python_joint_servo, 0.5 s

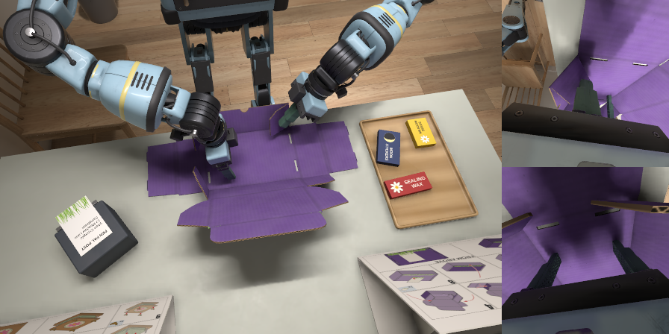R joints 77 23 -100 87 74 -61 -22, 430 -56 16, 0 19 -98, -100 1 0, 90. L joints 36 40 -52 112 61 -64 -44, 370 99 52, 11 -56 -82, 99 -2 14, 0. Torso joints 510. Base. Camera 820 -48 784, -42 5 -91, 16 99 -2
right.servo_j([1.350, 0.403, -1.739, 1.524, 1.291, -1.069, -0.386])
right.gripper.move(0.090)
left.servo_j([0.626, 0.702, -0.906, 1.947, 1.072, -1.116, -0.763])
left.gripper.move(0.000)
torso.move(0.510)
base.move(0.000, 0.000, 0.000)

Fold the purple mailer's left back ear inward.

right.servo_j([1.334, 0.395, -1.744, 1.496, 1.292, -1.054, -0.403])
left.servo_j([0.828, 0.686, -0.781, 1.467, 1.559, -1.271, -1.188])
torso.move(0.509)
